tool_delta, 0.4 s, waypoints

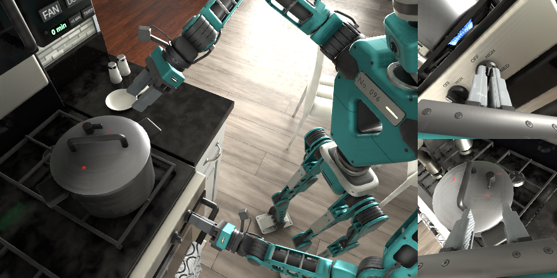R -156 463 477, -71 64 -30, -39 0 92, 46. L -16 817 319, -89 0 46, 28 80 53, 9. Camera 1664, 3 79 61, 100 -4 0

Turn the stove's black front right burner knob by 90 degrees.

R500500500 L499498500500500581519
